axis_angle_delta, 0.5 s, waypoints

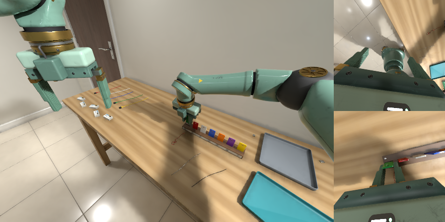R 634 -202 58, 18 -21 -96, -77 -64 -1, 24. L 509 133 276, 0 0 -100, -10 -99 0, 110. Base. Camera 217 -17 443, 79 -16 -60, -20 -98 0

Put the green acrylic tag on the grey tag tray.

right position: -3.0 -4.5 5.0; rotation: 0.68 0.01 -0.74 18.2; gripper: 2.2
left position: 0.0 0.0 0.0
base: 0.0 0.0 0.0
